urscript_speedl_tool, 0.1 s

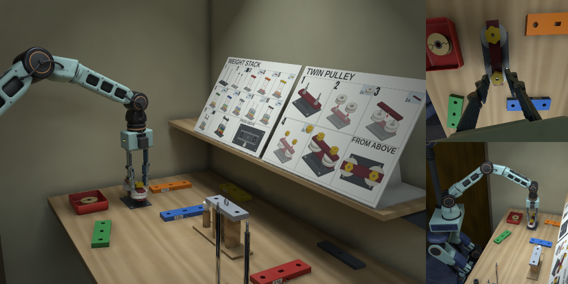R -261 534 1544, 0 100 0, 77 0 63, 41. Camera 628, 0 25 97, 100 0 0

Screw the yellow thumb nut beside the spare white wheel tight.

speedl(in_tool([-0.001, -0.004, -0.001, 0.03, -0.02, -2.13]), a=5)
rq_move(180)
